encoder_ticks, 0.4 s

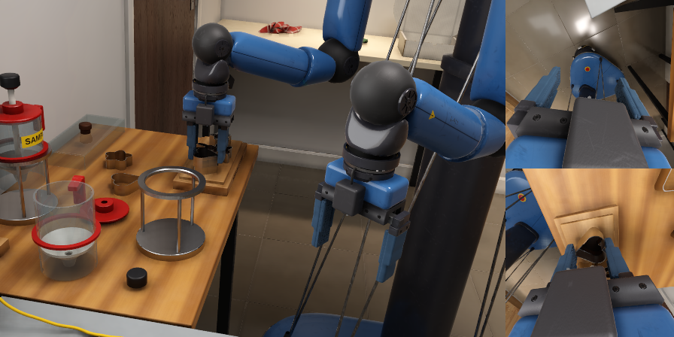R joints -11 -4 110 0 -106 -49, 404 -150 65, 0 0 -100, 87 -50 0, 49. L joints 17 -11 125 0 -114 8, 339 296 110, 0 0 -100, 42 -91 0, 94. Torso joints 737. Base. Camera 715 796 507, -36 -83 -42, -93 37 8
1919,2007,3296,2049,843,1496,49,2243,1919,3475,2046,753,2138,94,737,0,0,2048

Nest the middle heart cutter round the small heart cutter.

1918,2004,3268,2049,873,1497,43,2243,1919,3475,2046,753,2137,94,737,0,0,2048
